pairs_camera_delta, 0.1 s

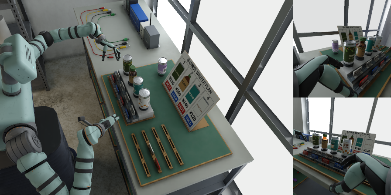R -186 105 1165, -17 -3 99, 90 -40 14, 55, tips 12 5 105, 18 73 105, 3 73 105. L -211 -228 1431, 4 99 11, -99 5 -10, 74, tips 13 5 105, 18 -80 107, 4 -84 106. Base. Camera 1089, 4 -63 -78

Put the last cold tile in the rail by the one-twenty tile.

R: position x=+5 y=+21 z=-23 rotation rx=-1.7 ry=-6.4 rz=+1.2 grip=+1 thumb thumb_x=+0 thumb_y=+0 thumb_z=+0 index index_x=+0 index_y=+0 index_z=+0 middle middle_x=+0 middle_y=+1 middle_z=+0 | L: position x=-1 y=+0 z=-1 rotation rx=+0.1 ry=+0.0 rz=+0.0 grip=+1 thumb thumb_x=+0 thumb_y=+0 thumb_z=+0 index index_x=+0 index_y=-4 index_z=-1 middle middle_x=+0 middle_y=+0 middle_z=+0 | base forward=+0 left=+0 turn_left=+0.0
